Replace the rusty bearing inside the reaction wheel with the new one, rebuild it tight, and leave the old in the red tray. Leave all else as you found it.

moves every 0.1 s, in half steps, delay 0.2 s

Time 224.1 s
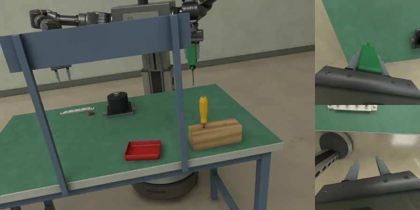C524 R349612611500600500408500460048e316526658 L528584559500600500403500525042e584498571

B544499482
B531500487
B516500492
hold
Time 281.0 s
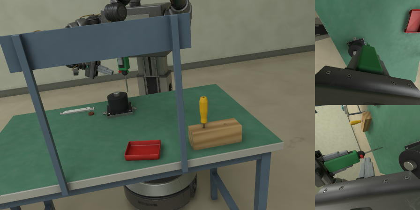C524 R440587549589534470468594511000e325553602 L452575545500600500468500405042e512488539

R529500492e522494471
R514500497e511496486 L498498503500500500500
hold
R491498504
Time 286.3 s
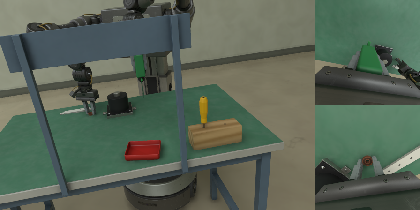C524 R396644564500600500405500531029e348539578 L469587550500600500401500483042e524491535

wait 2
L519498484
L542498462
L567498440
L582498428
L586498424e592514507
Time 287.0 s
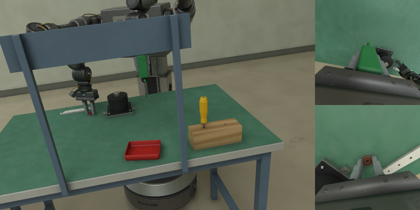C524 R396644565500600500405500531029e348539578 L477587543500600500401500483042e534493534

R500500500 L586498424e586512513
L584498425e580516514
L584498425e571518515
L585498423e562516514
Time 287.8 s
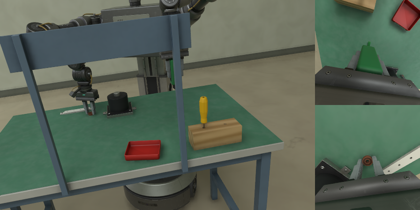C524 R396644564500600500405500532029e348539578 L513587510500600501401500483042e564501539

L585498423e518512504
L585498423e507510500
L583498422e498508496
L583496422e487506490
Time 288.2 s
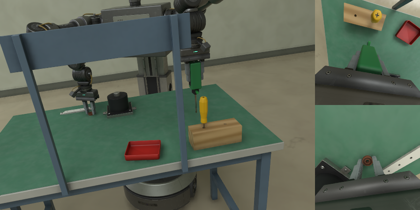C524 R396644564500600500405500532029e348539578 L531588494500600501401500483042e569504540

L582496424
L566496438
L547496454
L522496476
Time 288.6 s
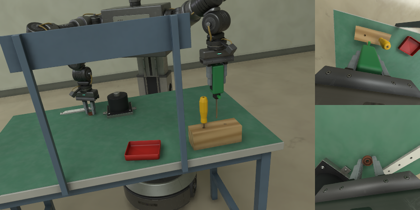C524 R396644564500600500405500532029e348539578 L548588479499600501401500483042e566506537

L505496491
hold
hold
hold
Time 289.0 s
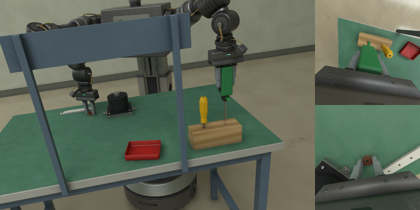C524 R396644564500600500405500531029e348539578 L551588476500600500401500483042e564507536

hold
L496496500
hold
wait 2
L502510501
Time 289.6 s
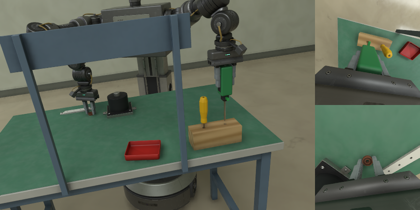C524 R396644564500600500405500531029e348539578 L550587475500600500401500483042e563507535

L503524502
L502526501
L499522502
L499530502e510526495
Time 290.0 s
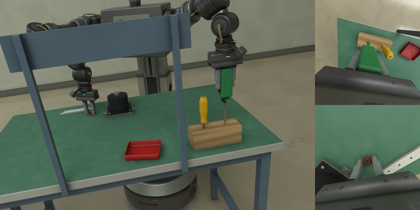C524 R396644564500600500405500531029e348539578 L551591476500600500401500483042e564509535

L499542502
L502552501
L499554502
L499542502e510534495
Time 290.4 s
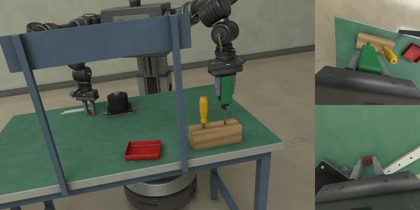C524 R396644564500600500405500531029e348539578 L551599476500600500401500483042e566515534

L499528502e508530495
L499512502
hold
hold
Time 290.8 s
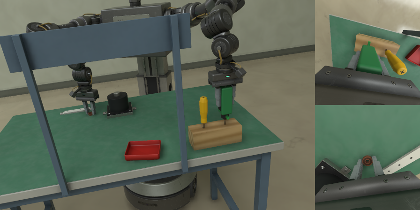C524 R396644565500600500405500531029e348539578 L551607476500600500401500483042e567520533

hold
hold
hold
hold
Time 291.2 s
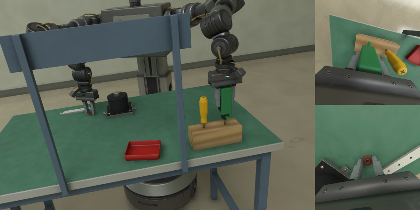C524 R396644565500600500405500531029e348539578 L550607476500600500401500483042e567520533

hold
hold
hold
hold
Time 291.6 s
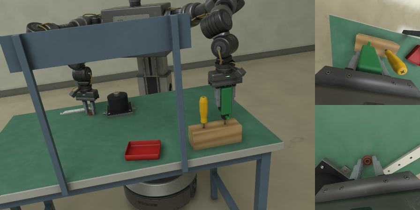C524 R396644565500600500405500531029e348539578 L550607476500600500401500483042e567520533

hold
hold
hold
hold
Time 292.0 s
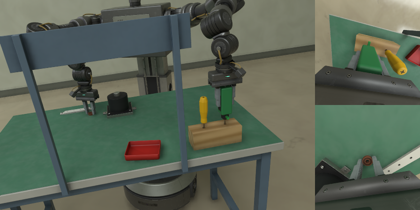C524 R396644565500600500405500531029e348539578 L550607476500600500401500483042e567520533

hold
hold
hold
hold
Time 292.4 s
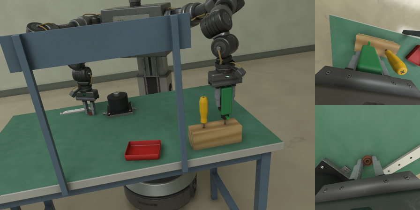C524 R396644565500600500405500531029e348539578 L550607476500600500401500483042e567520533

hold
hold
hold
hold
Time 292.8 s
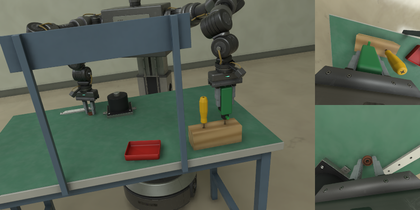C524 R396644565500600500405500531029e348539578 L550607476500600500401500483042e567520533

hold
hold
hold
hold
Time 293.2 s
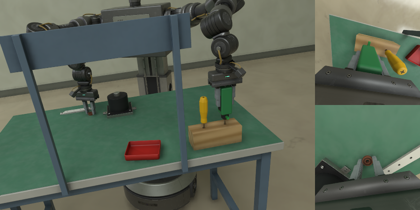C524 R396644565500600500405500531029e348539578 L550607476500600500401500483042e567520533

hold
hold
hold
hold
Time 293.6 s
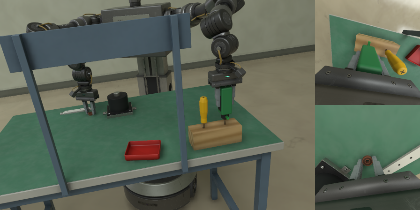C524 R396644565500600500405500531029e348539578 L550607476500600500401500483042e567520533

hold
hold
hold
hold
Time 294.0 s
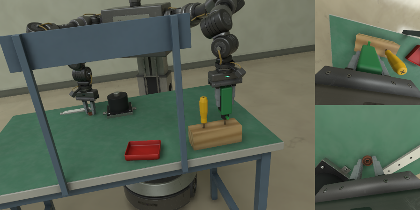C524 R396644565500600500405500531029e348539578 L550607476500600500401500483042e567520533

hold
hold
hold
L500506500500500500530
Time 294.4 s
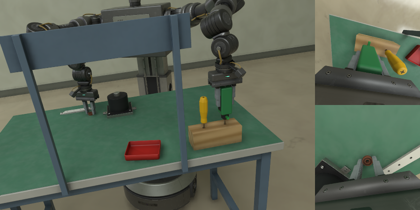C524 R396644565500600500405500531029e348539578 L550607476500600500401500483042e567520533

hold
L502506501
hold
hold
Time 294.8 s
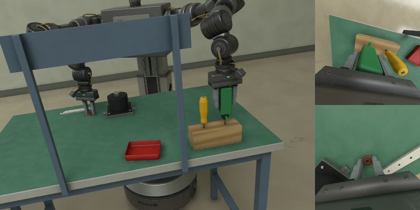C524 R396644565500600500405500532029e348539579 L550608476500600500401500483069e567521533

L500482500
L500456500
L498426499
L499404502
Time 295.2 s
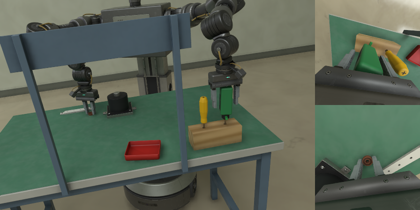C524 R396644564500600500405500531029e348539579 L551605476500600500401500483072e567519533

L495410504
L493434507
L474464524
L450482547e517470522
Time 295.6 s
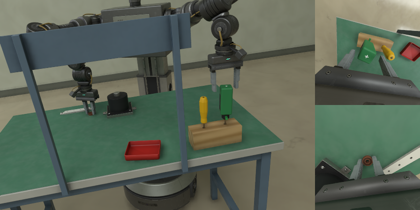C524 R396644565500600500405500531029e348539578 L550588476500600500401500483072e565510535

L431490566e520470524
L421490579e520476521
L418492581e511482516
L415492582e498472515
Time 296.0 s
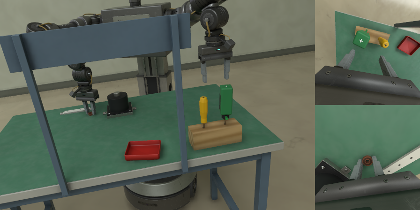C524 R396644564500600500405500531029e348539578 L539584486501600500401501483072e569504540

L416494580e489472510
L415492582e482476503
L415492582e476482497
L416492580e469482493
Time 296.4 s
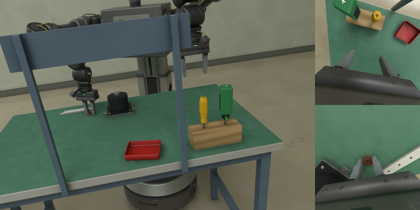C524 R396644564500600500405500531029e348539578 L522582503501600499401501483072e568499542

L417492578e461482490
L416492580e452478490
L414494583e442476491
L415492582e437476492
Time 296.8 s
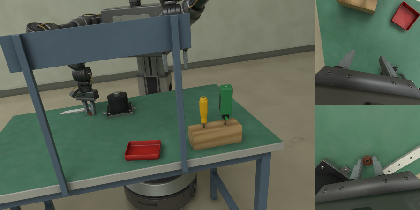C524 R396644565500600500405500532029e348539578 L505580520501600499401501483072e559495540

L416492580e430476492
L413492580e422474494
L413492580e415474497
L416492580e412484495
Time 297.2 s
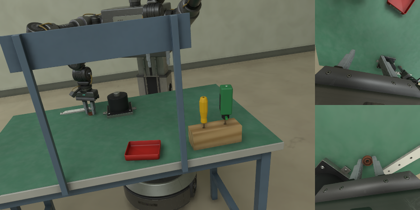C524 R396644565500600500405500531029e348539578 L488579537501600499401501483072e544489539

L427494570
L443496554
L465498535
hold
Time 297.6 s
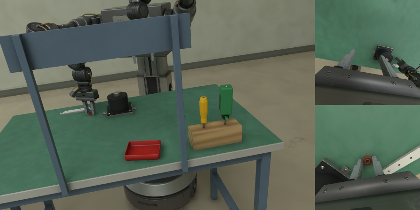C524 R396644565500600500405500531029e348539578 L472577552501600499401501483072e527486539

hold
hold
hold
hold
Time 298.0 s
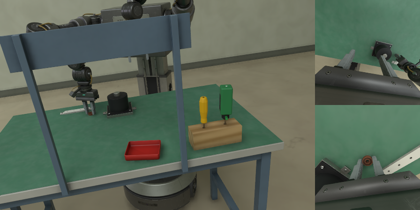C524 R396644565500600500405500531029e348539578 L469577555500600500401500483072e525485539

L500498500
hold
hold
R500496500
R500478500
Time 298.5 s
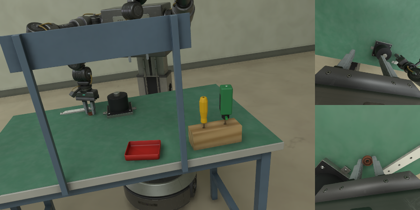C524 R396644565500600500405500531029e348539578 L469577555500600500401500483072e526485539

R496458495e497460505
R484446481e487448513 L502500501
R466444463e487450518
R452462445
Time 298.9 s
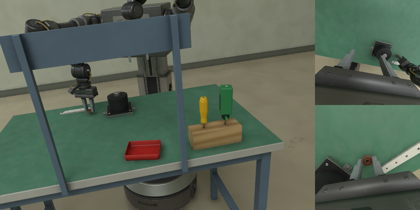C524 R393635562500600500405500532029e347533580 L469577555500600500401500483072e526485539

R440480433
R434494427
R436500428
R449502441
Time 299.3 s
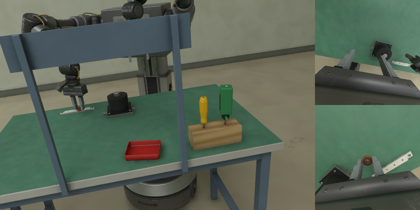C524 R383631550500600500405500531029e343528583 L469577555500600500401500483072e526485539

R467502461
R484500481
R494500494
hold
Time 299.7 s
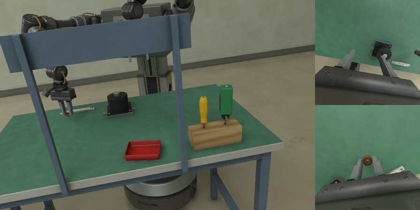C524 R375631541500600500405500532029e344530583 L469577555500600500401500483072e526485539

hold
B500500501
B500500510
B500500527
R504498498 B500500546
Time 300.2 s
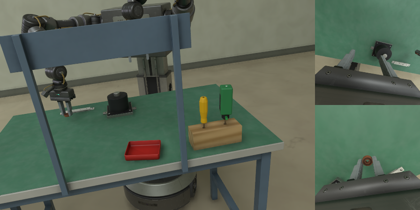C524 R375631540500600500405500531029e344530582 L470577555500600500402500482072e527485540

B500500558
R507498497 L508500499 B500500562
B500500557
B500500544
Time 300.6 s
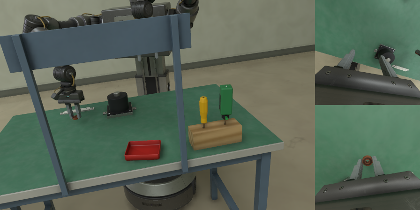C524 R394631526500600500401500516029e357530563 L485577556500600500405500467072e543485550

B500500526
R494500503 L493500501500500500500 B500500512
R494500503 L494500500 B501500513
R497500500 B504500527
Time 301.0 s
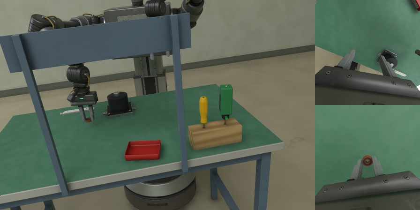C524 R406631520500600500400500507029e366530553 L494577558500600500409500459072e553486557

R504500499 B507500545
B509501556
L509502498 B511501566
R504498499 B511501570
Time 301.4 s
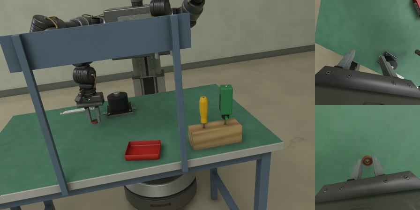C524 R422631511500600500400500495029e377530539 L504577559500600500414500449072e563486565

B511501572
B511501568
B510501561
B508501551
